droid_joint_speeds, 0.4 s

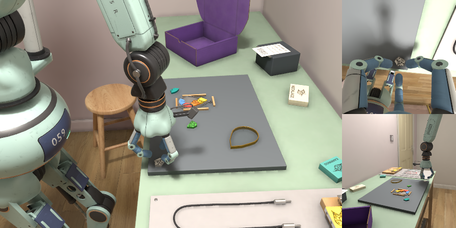R joints 6 30 126 4 16 90, 374 -40 43, 1 0 -100, -16 -99 -1, 32, tips 0 -24 133, 21 12 133, -21 12 133. Torso joints 291. Base. Camera 559 -568 570, -22 78 -59, 97 23 -6

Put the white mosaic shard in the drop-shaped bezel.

[0.01, 0.03, -0.01, 0.02, 0.00, -0.01, 0.77, 0.000, 0.000, 0.000, 0.000, 0.000, 0.000, 0.000, 0.000, 0.000, 0.000, 0.000, 0.000, 0.000]
